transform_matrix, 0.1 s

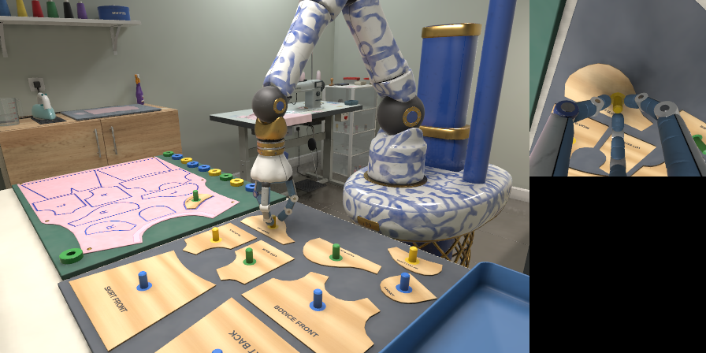R 412 -92 38, 0 0 -100, -1 100 0, 22, tips 0 -19 146, 17 9 146, -16 10 146. Base. Camera 908 480 386, -61 -73 -32, -76 65 -3
matrix: -1.000 -0.005 -0.002 0.412 -0.005 1.000 0.004 -0.092 0.002 0.004 -1.000 0.038; gripper: 0.022; thumb: 0.000 -0.019 0.146; index: 0.017 0.009 0.146; middle: -0.016 0.010 0.146
base: 0.000 0.000 0.000

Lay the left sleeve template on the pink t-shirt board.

matrix: -1.000 -0.005 0.005 0.412 -0.005 1.000 0.005 -0.092 -0.005 0.005 -1.000 0.035; gripper: 0.015; thumb: 0.000 -0.015 0.146; index: 0.013 0.007 0.146; middle: -0.012 0.007 0.146
